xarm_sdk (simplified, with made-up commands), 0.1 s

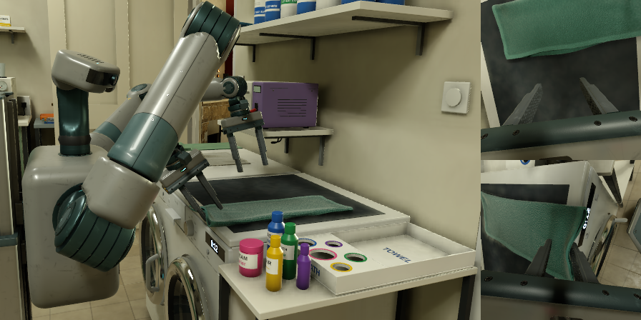R 398 102 85, 56 0 -83, -83 -1 -56, 40. L 599 279 165, 20 -20 -96, -98 -1 -20, 80. Base. Camera 23 -977 452, 38 90 -19, 92 -39 3
right.set_servo_cartesian([398.0, 102.4, 84.6, -145.9, -0.2, -89.4])
right.set_gripper_position(265)
left.set_servo_cartesian([599.2, 279.4, 165.3, -168.1, -11.3, -91.8])
left.set_gripper_position(534)
base.move(0.0, 0.0, 0.0)

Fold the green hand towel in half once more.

right.set_servo_cartesian([396.6, 102.9, 83.2, -145.8, -0.6, -89.4])
right.set_gripper_position(66)
left.set_servo_cartesian([599.1, 279.3, 165.4, -168.1, -11.4, -91.8])
base.move(0.1, 0.0, 0.0)
